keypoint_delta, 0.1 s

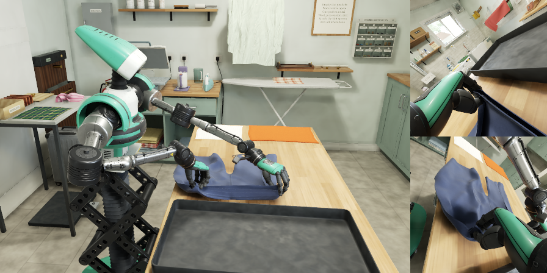R -41 675 1189, 1 100 0, 58 0 82, 0, tips 17 45 122, 22 62 126, 4 59 125, -12 53 122, -27 56 109. L 285 685 1156, 30 91 -27, -67 40 63, 0, tips 17 -42 122, 22 -58 127, 4 -56 125, -13 -56 123, -30 -58 110. Base. Camera 879, 0 37 93, 100 0 0

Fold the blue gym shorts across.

R499500501501500503496500496t502523488i499481493m501491496r500501500l500500500 L501500501474516525526484476t498526502i499483498m500484500r501482499l502483500 B500500500
